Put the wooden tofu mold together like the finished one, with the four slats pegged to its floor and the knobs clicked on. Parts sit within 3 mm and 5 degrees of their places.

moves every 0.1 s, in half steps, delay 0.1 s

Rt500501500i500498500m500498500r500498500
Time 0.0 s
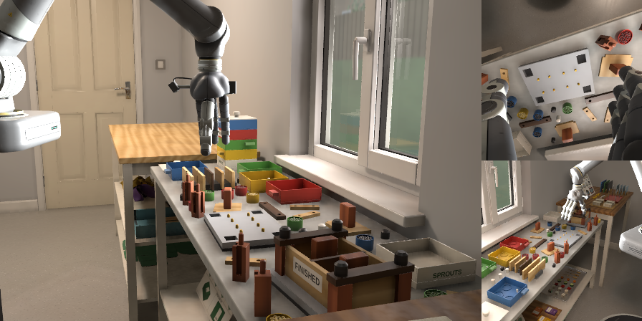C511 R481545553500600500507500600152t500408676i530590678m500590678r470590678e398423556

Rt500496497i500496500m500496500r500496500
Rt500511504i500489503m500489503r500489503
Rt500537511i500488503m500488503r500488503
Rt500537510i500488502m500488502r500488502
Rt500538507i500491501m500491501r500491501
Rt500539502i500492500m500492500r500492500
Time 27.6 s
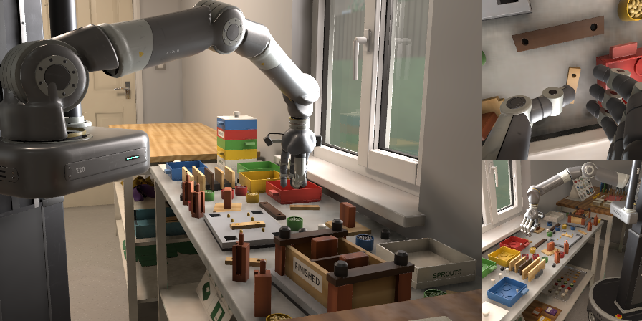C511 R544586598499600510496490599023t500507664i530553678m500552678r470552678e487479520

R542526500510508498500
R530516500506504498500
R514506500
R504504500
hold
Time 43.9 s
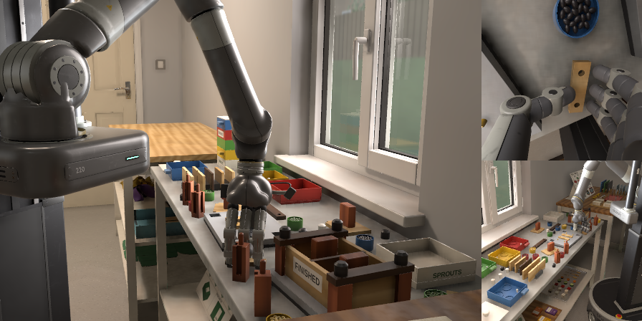C511 R504601506497599483484483403022t500507664i530552678m500552678r470552678e462445521

hold
Ri500490501m500489500r500489500
Rt500499501i500491501m500489500r500489500
Rt500498504i500490501m500489500r500489500
Rt500497504i500489499m500489499r500490499
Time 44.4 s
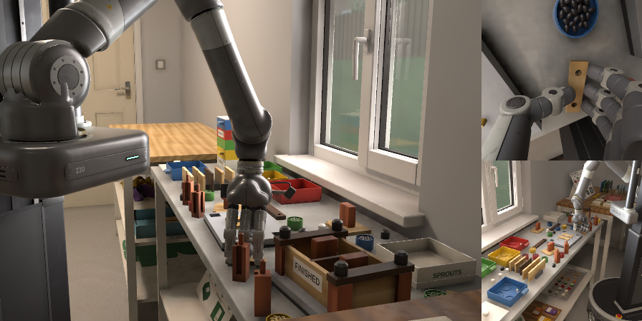C511 R504601506497599483484483403012t500506664i530543679m500542679r470542679e462444521

Rt500498504i500491499r500491499
hold
Rt500500503m500493499
hold
hold
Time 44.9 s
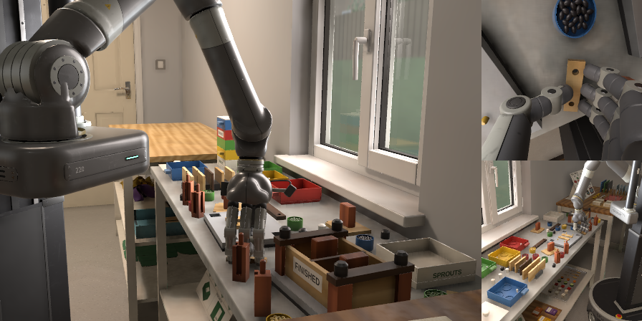C511 R504600506497598483484483403011t500504667i530539679m500538679r470538679e461444521

hold
R498500498
R498484498
R500458502t500504494
R504436510502496500500t500506492i500496500m500496500r500495500
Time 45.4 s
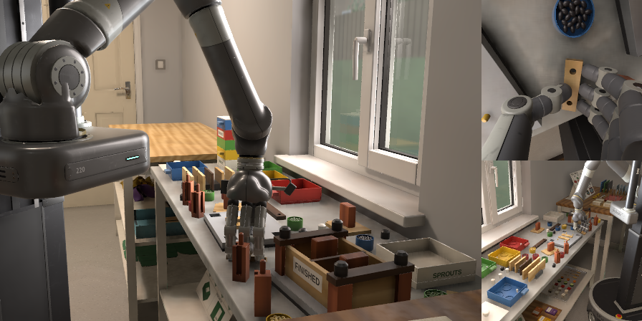C511 R504598506497598483484483403010t500502671i530535679m500535678r470535678e460443520

R512440540512484498500t500506492m500495500r500494500
R520456570522472498500m500494499r500494499
R518470590530462500500
R509480598534458502500m500495499
R502494590530464504500
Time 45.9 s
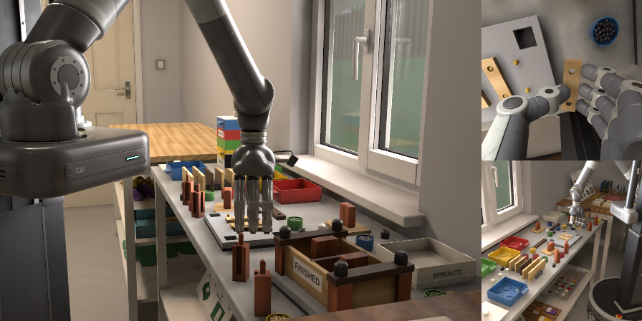C511 R507585520500600497503497400010t500500668i530534679m500534679r470534679e456432510

R496508572524472504500
R494524540516484504500
R498530514
R500522500
hold
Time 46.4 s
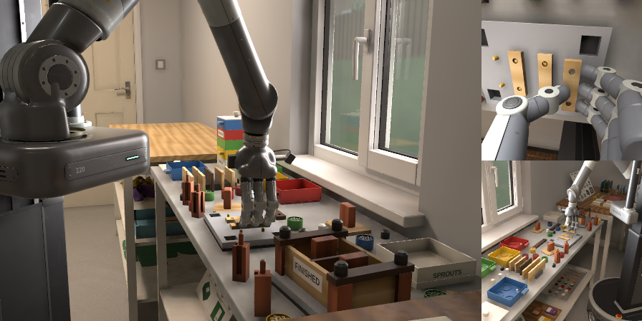C511 R507588535496599514524515404010t500500668i530534679m500534679r470534679e466434503

hold
hold
R500502502496500498500
R498502504492500496500
R496504504492500498500
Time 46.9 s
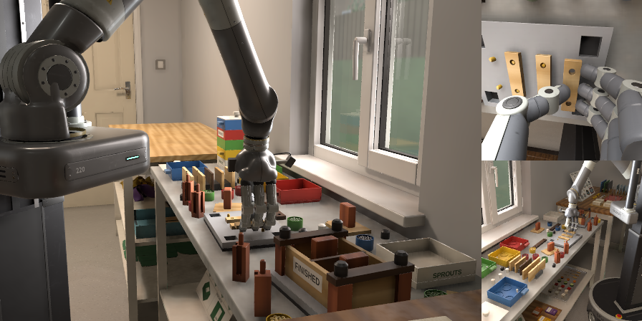C511 R507589535496599514524514404010t500500668i530534679m500534679r470534679e466434504

R498504502490500498500
R500502504490500496500
R498500506490500496500
R498502504490500498500
R500502502490500498500
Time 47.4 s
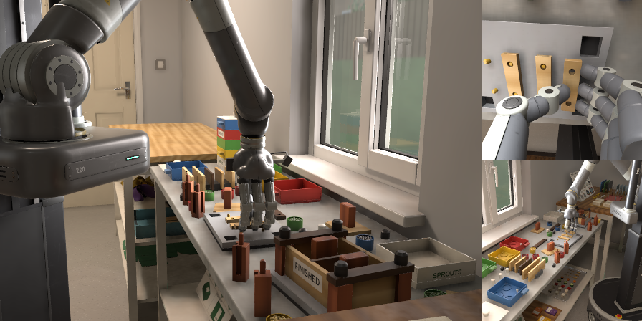C511 R506590537499600505524505403010t500500668i530534679m500534679r470534679e460436512

R498500504490500496500
R498500504490498496500
R498500504490498496500
R500500502492500498500
R500500502
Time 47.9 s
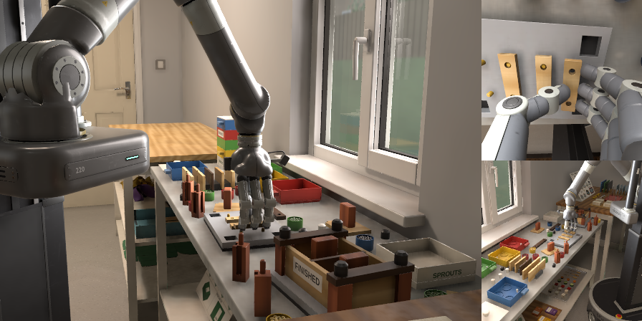C511 R506590537502600496525496403010t500500668i530534679m500534679r470534679e454438520

R500500500498500500500
hold
hold
R500500500
R500500500502500500500
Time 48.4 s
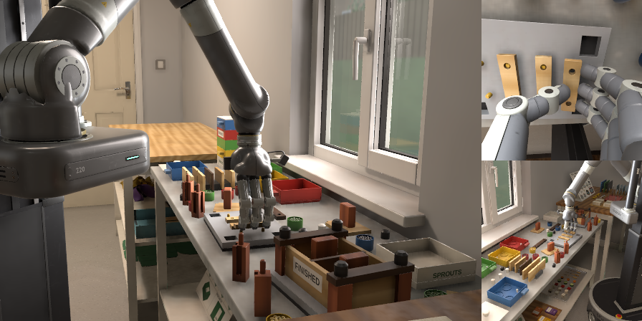C511 R506590537502600494525493403010t500500668i530534679m500534679r470534679e453439521

R500502500506500502500
R500504498
R500508498
R498510500
R500508502
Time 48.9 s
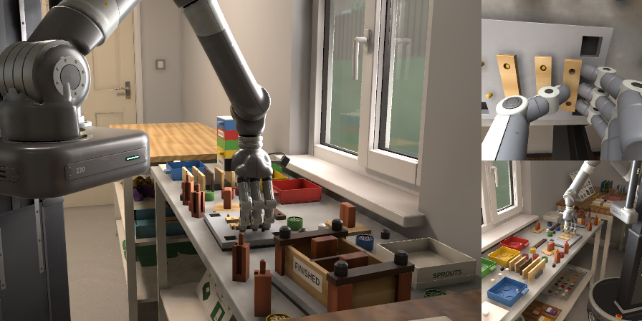C511 R506591537501600496525496403010t500500668i530534679m500534679r470534679e455439520

R502508500
R500508500
hold
hold
hold
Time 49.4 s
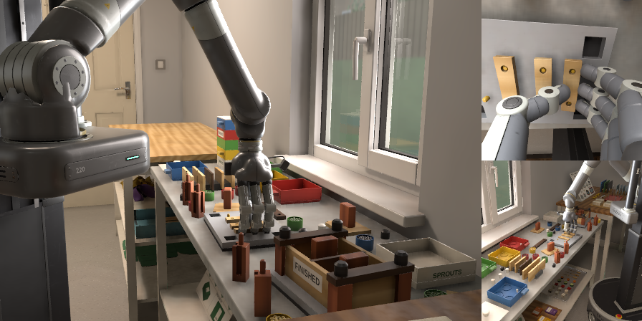C511 R506593537501600496525496403010t500500667i530534679m500534679r470534679e456440520

Rt500501500i500507500m500510500r500510500
Rt500499500i500510500
Rt500499500i500510500m500510500r500510500
Ri500503500m500503500r500503500
Ri500498499m500499499r500499499
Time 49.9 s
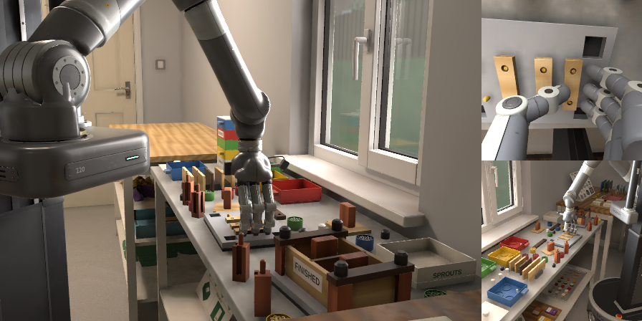C511 R506593538501600496525496403020t500500667i530544679m500544679r470543679e456440520

Rm500497499r500497499
Rm500497500
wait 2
R498500504
R498500506
R498498506
R500494502t500501500
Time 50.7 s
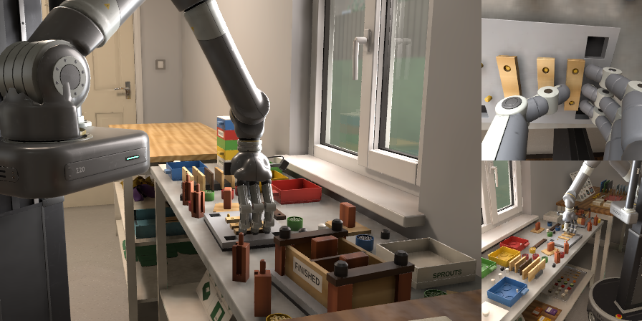C511 R506593538501600496525496403017t500500667i530541678m500541678r470541678e456441521

R500488498
R500482498
R500476500
R500474500
R498484500
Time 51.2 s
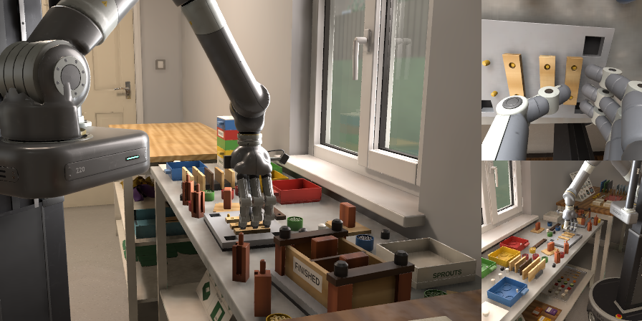C511 R506589539501600496525496403017t500500667i530541678m500541678r470541678e454438519

R500494500
hold
hold
Rt500507497i500512500m500512500r500511501
hold
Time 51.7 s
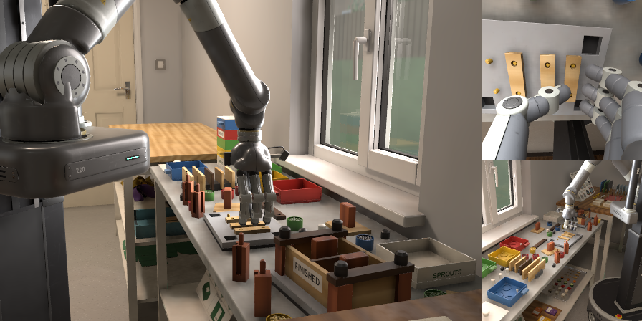C511 R506587538501600496525496403017t500501667i530541678m500541678r470541678e453437519

hold
hold
Rt500501499i500501500
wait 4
R500478500
R502454498
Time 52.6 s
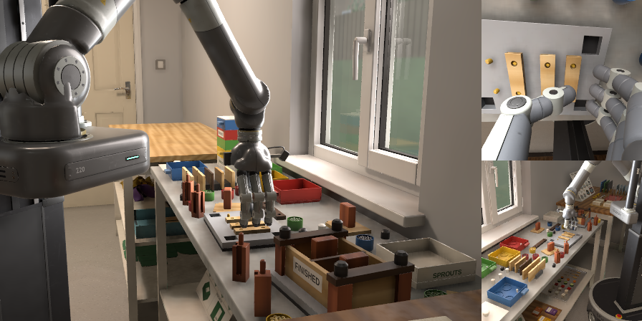C511 R506587538501600496525496403021t500507664i530552678m500552678r470552679e453437519

R510428486
R522414472500498500500
R540428454498484500500
R554452440498466500500
R568478430496448500500
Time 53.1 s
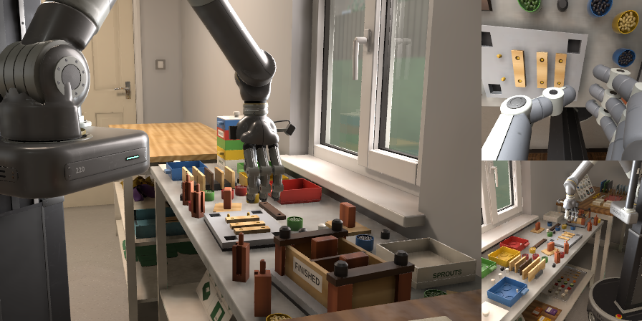C511 R511569533502600496530496405022t500507664i530552678m500552678r470552679e448427509

R576494424496434498500
R580504420496434498500
R584508416496438498500
R586510418498442498500
R586508420498442498500
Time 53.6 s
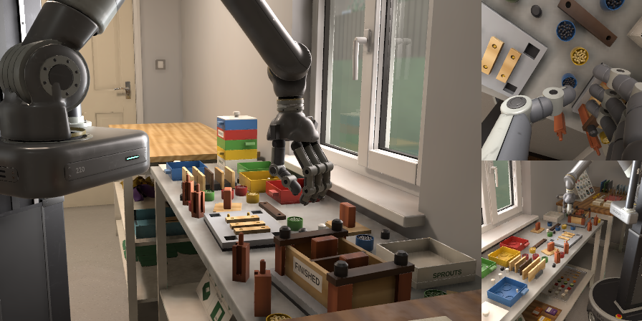C511 R532567512506600495576493436022t500507664i530552678m500552678r470552679e462427497

R586508420498442496500
R584508422500442496500
R584508426500444496500
R584508426500444496500
R580510430500442496500
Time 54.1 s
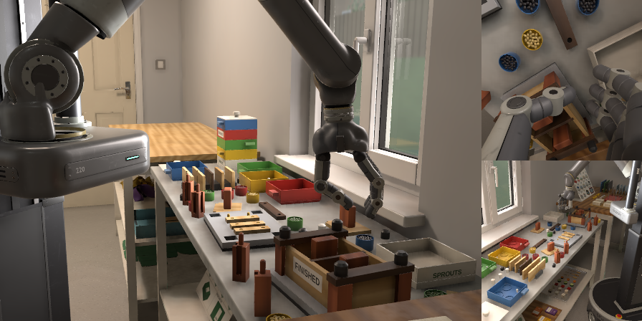C511 R556570491510600498598490485022t500507664i530552678m500552678r470552679e478433481

R580508430500442496500
R578508430502442496500
R576508432502442494500
R574510434502442494500
R572508436502444496500
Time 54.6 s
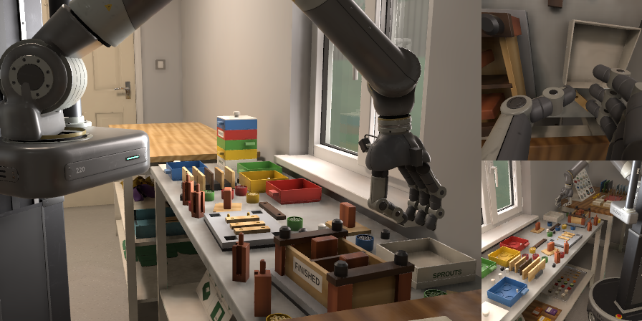C511 R578572472512599505591487539022t500507664i530552678m500552678r470552679e492444461

R568508434502442496500
R564512436502440496500
R552518444504438496500
R542530456504440498500
R536554462502462498500
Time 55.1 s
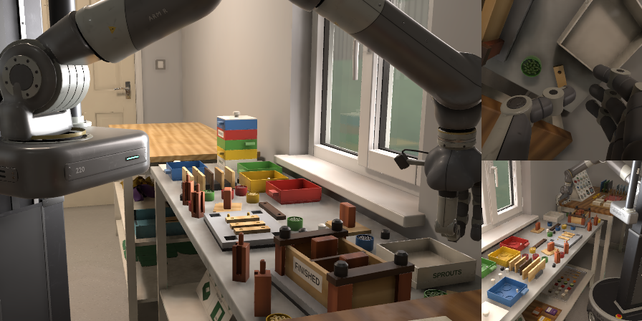C511 R596576455509599514556484582022t500507664i530552678m500552678r470552679e502462443

R532576466
R518572478
R506550492
R502522500
hold
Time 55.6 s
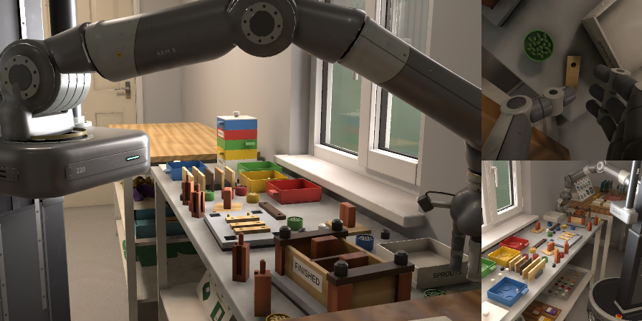C511 R602592448506598516541483590022t500507664i530552678m500552678r470552679e508482439

R500502500
hold
hold
R500510500
R500522498500498498500
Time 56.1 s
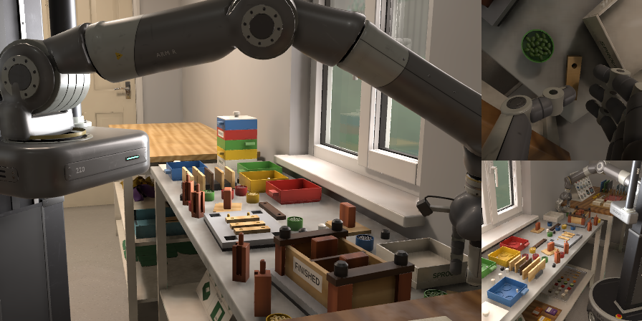C511 R602593448507599516541483589022t500507664i530552678m500552678r470552679e508482439

R500530498
R500530498
R500528500
R500520500
R500510500
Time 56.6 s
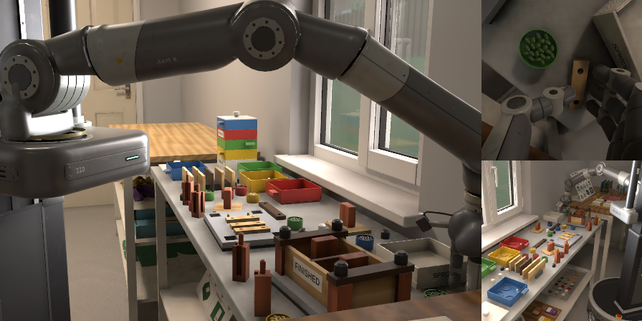C511 R602600448508598516540482590022t500507664i530552678m500552678r470552679e509487438

R500502500
hold
hold
Ri500488500m500488500r500489500
Rr500487500
Ri500489500m500488500r500488500
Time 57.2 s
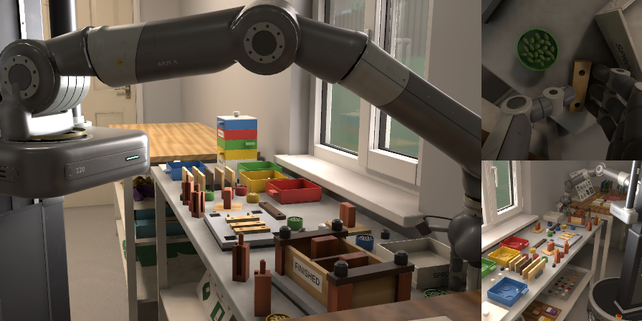C511 R602601448508598516540482590019t500507664i530550678m500550678r470550679e509488439

Rt500499501i500489500m500489500r500488499
Rt500497503i500489499m500488499r500487498
Rt500496505i500488499m500488499r500486498
Ri500487498
R498510496500500502500t500500503i500487498
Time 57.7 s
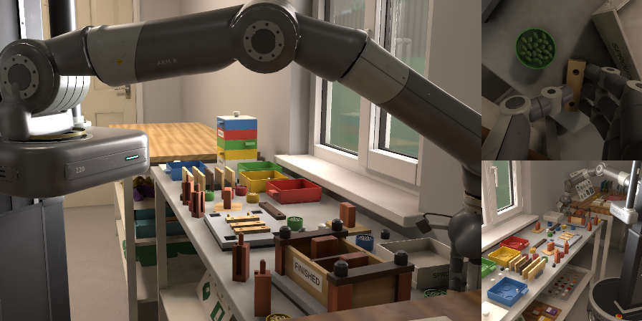C511 R603600448508598516540482590011t500503667i530538678m500538679r470537678e509487439

Rt500502501i500488498
hold
R496516496
hold
R496514496
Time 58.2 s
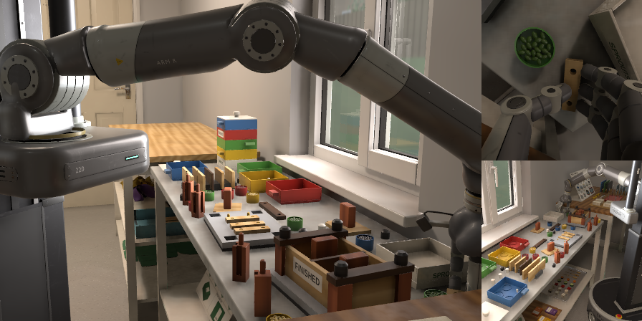C511 R603599448508598517540481590010t500502670i530535678m500535679r470534678e509487438

R496502496
R496486496
R498454498
R498420502t500505497i500495501m500496500r500495499
R492396512t500506496i500494501m500496500r500494499
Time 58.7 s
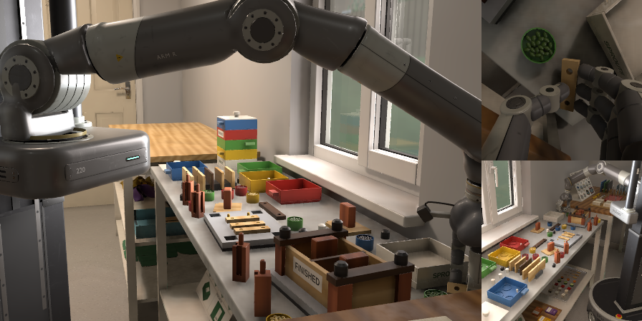C511 R603592448508598516540482590009t500499672i530530678m500531678r470531678e508483438

R482392524t500506495i500493500m500494499r500493498
R464406544498496502500i500492499r500493498
R446432562496494502500i500491498m500494499
R436464566494490504500t500508494i500493497r500496499e468424536
R432488566494484504500e474442538
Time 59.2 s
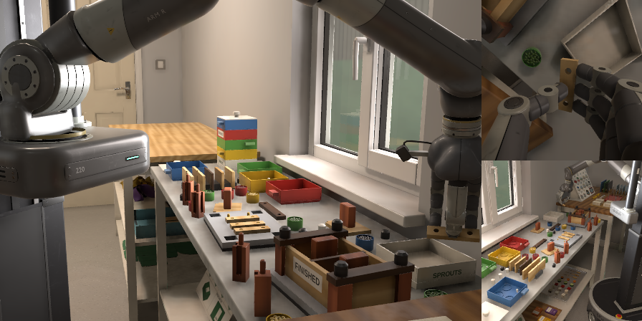C511 R593569458507599514537484591008t500497672i530528679m500528678r470528677e500460442

R430504568494484504500
R430510572494486504500
R430510574494488504500
R432510574494488504500
R434508574494488502500
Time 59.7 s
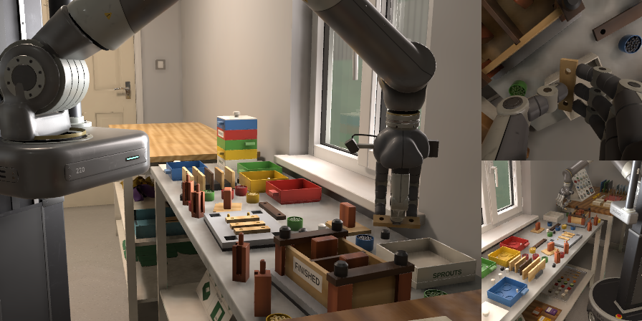C511 R574570478503600509525491596008t500496671i530528678m500528678r470528677e493446452

R434508574494488502500
R432510572494488502500
R434510572494488502500
R436508572494488502500
R436508572494488502500
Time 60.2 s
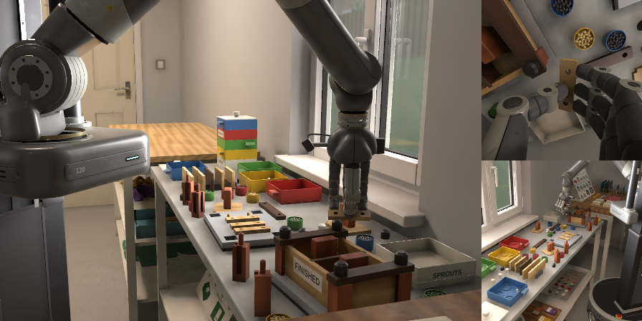C511 R555573498501600503514497599008t500496671i530528678m500528678r470528677e487439464

R436508572494490502500
R436508572494490502500
R436508574494488502500
R438508572496488500500
R440508572496488500500
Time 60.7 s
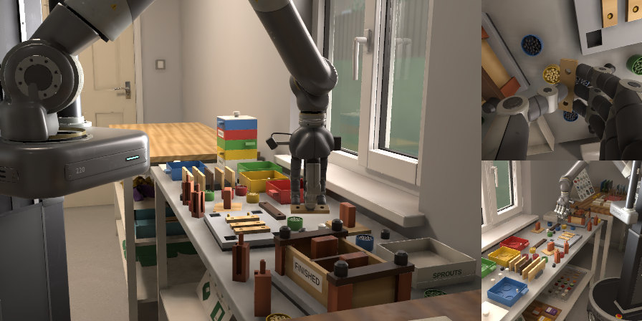C511 R538575518500600497503503600008t500496671i530528678m500528678r470528677e482436477

R440508572494488500500
R440508572494488500500
R440508574494488500500
R440506572494488500500
R442506572494488500500
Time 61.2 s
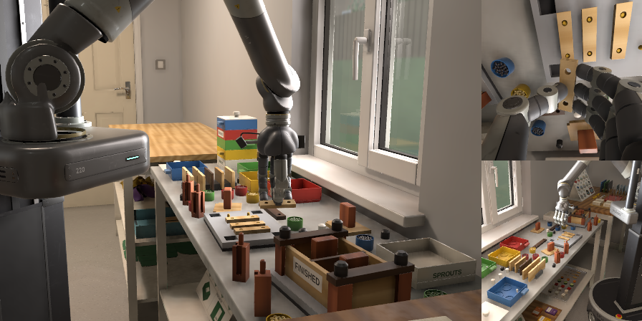C511 R521577537501600492492508599008t500496671i530528678m500528678r470528677e477436491

R442508574494488500500
R444508572494488500500
R446506572494488500500
R448508568494488498500e474516556
R456524558496490498500
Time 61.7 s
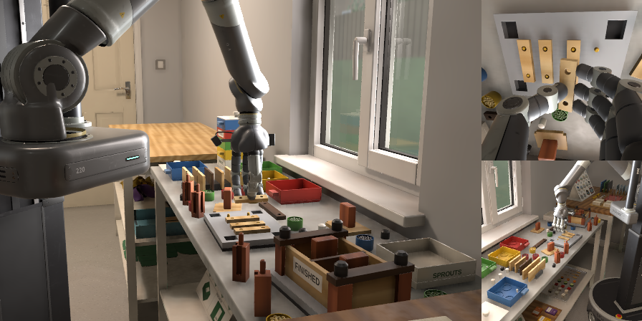C511 R506579557503599486480514597008t500496671i530528678m500528678r470528677e472439505

R466540546498494500500
R480544524500496500500
R492534508
R498518500
R500506500
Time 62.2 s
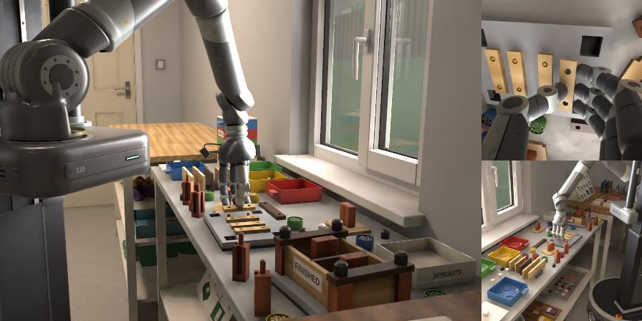C511 R499589565504599484476516596008t500496671i530528678m500528678r470528677e470446516

hold
hold
hold
R500502500498502500500
R498504500
R498508500498502500500
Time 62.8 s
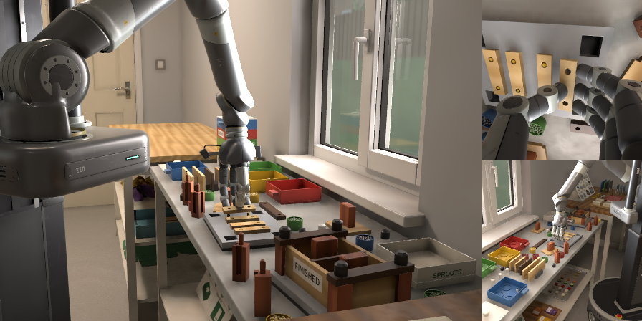C511 R499589565504599484477516596008t500496671i530528678m500528678r470528677e470447516

R500508500
R500508500
R500508500
R500510498
R500508500
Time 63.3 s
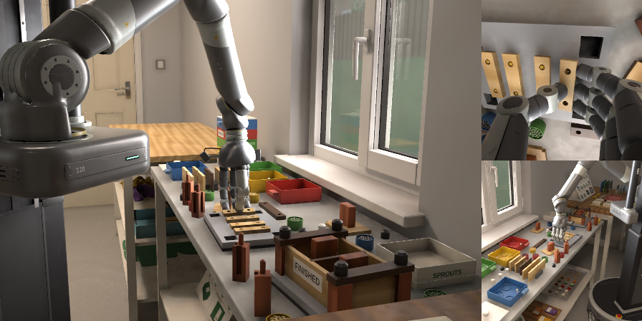C511 R499591565504598483477517596008t500496671i530528678m500528678r470528677e470449517

R500504500
R500500500i500502500
Ri500504501
Ri500504501
Rt500507494
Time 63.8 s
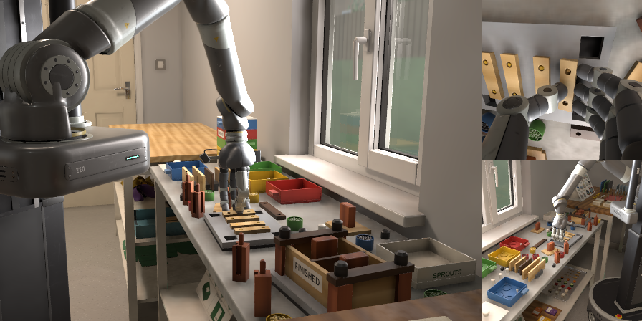C511 R499592565504599483477517596008t500497671i530529678m500528678r470528677e471449518

R500500500t500507495
Rt500506495i500501501
Rt500500501i500509501m500509500r500509500
Ri500511501
Rm500508499r500508499
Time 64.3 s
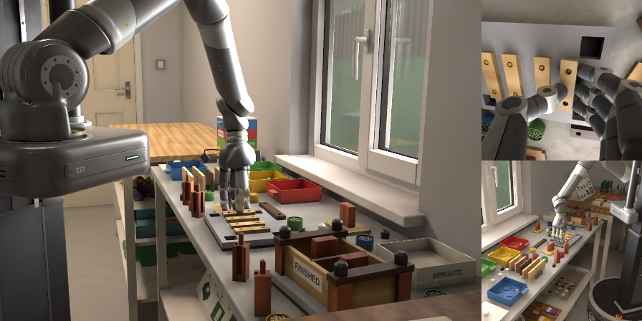C511 R499592565504599483477517596010t500496670i530530678m500530678r470530677e471449517

Ri500510500m500508499r500503500
Ri500508500m500504500r500499500
Rt500500499i500506500m500499500r500498500
Ri500501501m500494501r500497500
Ri500497501m500494502
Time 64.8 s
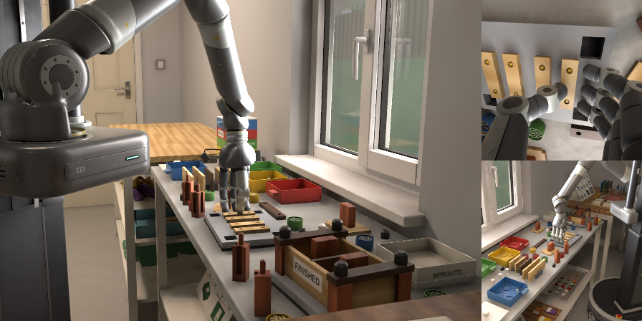C511 R499592565504599483477517596019t500496671i530538678m500539677r470536677e471449517

Ri500494502m500494501
Ri500494501m500497500
Ri500492501m500499500
Ri500493500m500502500
Ri500496499
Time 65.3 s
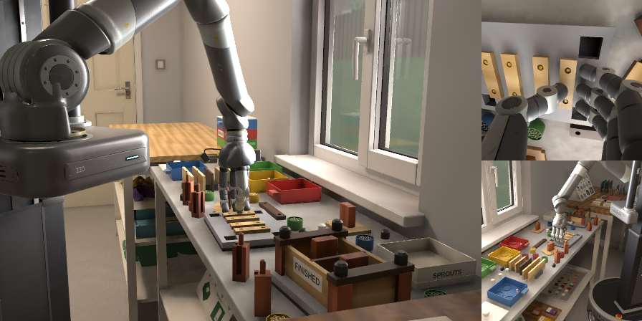C511 R499592566504599484477517596012t500496670i530532679m500532679r470534677e471449517

Ri500501498m500503499
Ri500506498m500505499
Ri500507499m500506500
Ri500504500m500506501
Ri500501501m500506502
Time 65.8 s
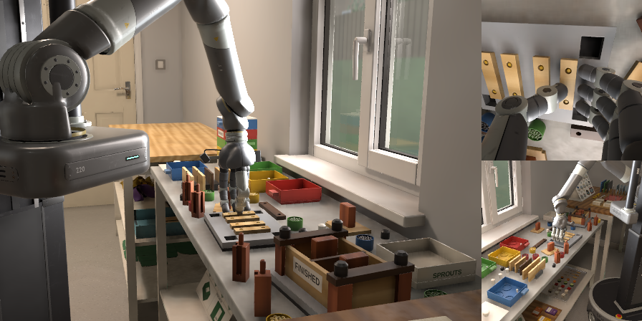C511 R499592565504599483477517596015t500496670i530533677m500534677r470534677e471449517

Rm500503502
Rm500501502
R500502498m500500502
R500502494m500500502
R500502492m500499501
R500502492
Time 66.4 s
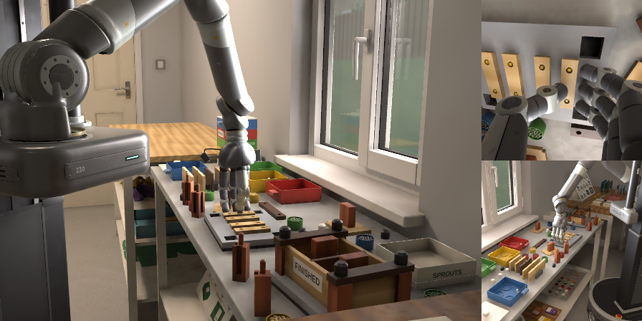C511 R499591565504599484477517596016t500496670i530534678m500535679r470534677e471449517

R500498494m500497498
R500490496
R500480500m500499498
R500472500m500501500r500500501
R500476500m500502500
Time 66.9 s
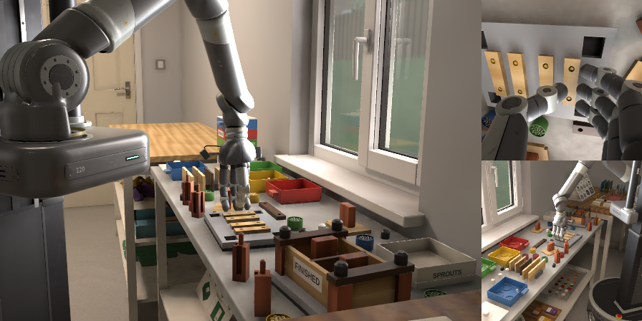C511 R500588564504599483477517596013t500496670i530534678m500533677r470534677e470447516

R500488498i500501500
hold
R500500500
hold
R500494500
R500486500
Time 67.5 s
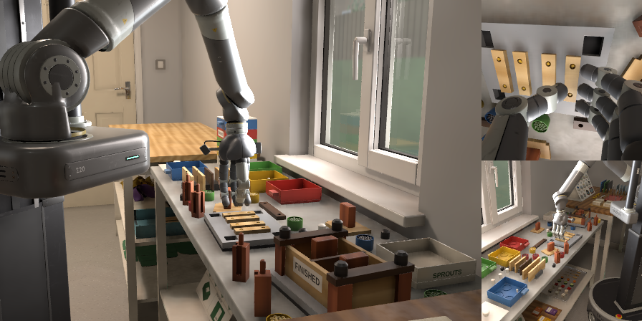C511 R500586564504598483477517596014t500496670i530535678m500534678r470534678e469445515

R500478500
R500476500
R500482500
hold
hold
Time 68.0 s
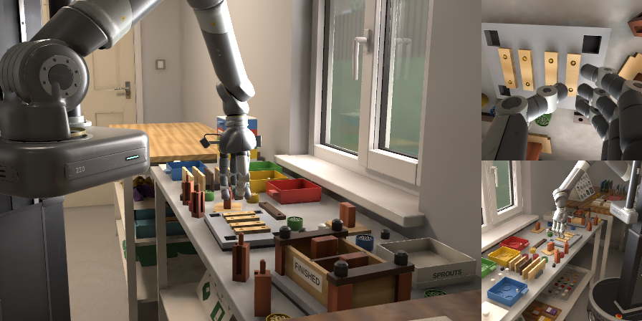C511 R500581564504599483477517596014t500496670i530535678m500534678r470534678e468442513

hold
Rt500497502i500504501m500502501r500504501
Rt500478510i500524504m500515504r500519503
Rt500446514i500556499m500534505r500553500
Rt500426507i500568488m500545501r500568490
Rt500432497i500556481m500540496r500567476
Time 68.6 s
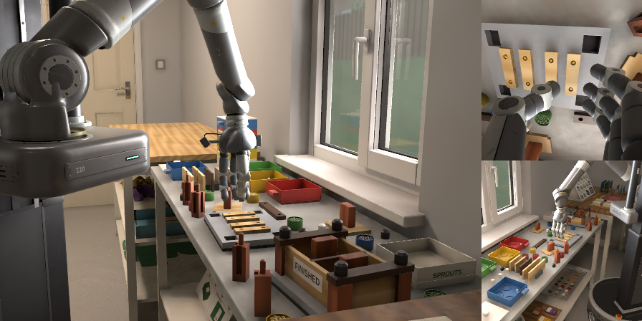C511 R500581564504598483477517596034t500486676i530550682m500543681r470546680e468442513

Rt500456491m500524495r500534483
Rt500477492i500516489r500516489
Ri500512491r500509493
hold
R498492500t500505499m500493500
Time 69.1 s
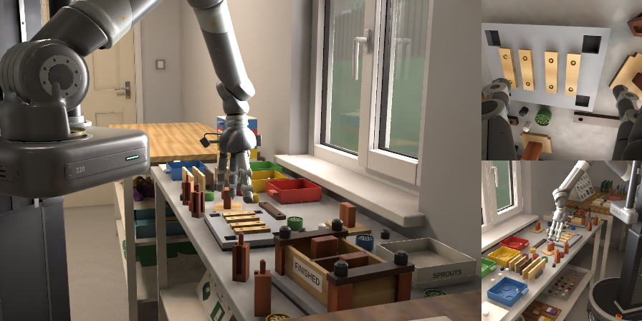C511 R500581564504598483477517596152t500410677i530620661m500590678r470621660e468442513

R498476500t500511500m500489500
R490460504500496500500t500511499m500489499
R476452514502492500500t500509499m500490499
R464460530506478502500t500507499m500489499
R456478546510458506500t500507500m500488500
